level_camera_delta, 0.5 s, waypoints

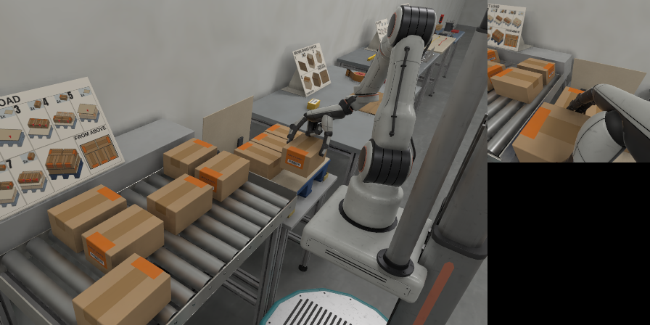R 304 635 1234, -26 88 -39, -83 -1 55, 112, tips 22 3 177, 33 137 179, 8 136 178, -15 61 79, -31 60 72. Base. Camera 816, 5 51 86, 100 -9 0

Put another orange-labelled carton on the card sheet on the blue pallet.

R498576502499500502486t501532499i499487502m501482499r500501500l501499501 B500500500
